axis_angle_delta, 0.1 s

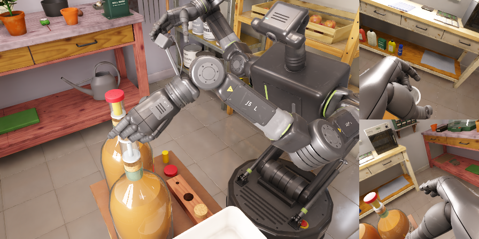R 439 -285 481, 68 41 -60, 56 -83 7, 96, tips 15 -12 123, 21 106 124, 4 106 125, -13 107 122, -28 104 102. L 764 -31 425, 33 -69 -64, -90 -43 1, 35, tips 15 -12 125, 15 -81 126, 6 -44 74, -10 -40 65, -21 -39 59. Camera 956 443 800, -48 -64 -59, -78 62 -4

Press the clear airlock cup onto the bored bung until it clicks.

right position: 0.0 -0.1 -0.1; rotation: 0.19 0.90 0.39 0.1
left position: 0.6 -2.9 -0.4; rotation: 0.92 0.39 -0.04 7.1; gripper: 3.5; thumb: 0.0 0.0 0.0; index: 0.0 0.0 0.0; middle: 0.0 0.0 0.0; ring: 0.0 0.0 0.0; little: 0.0 0.0 0.1
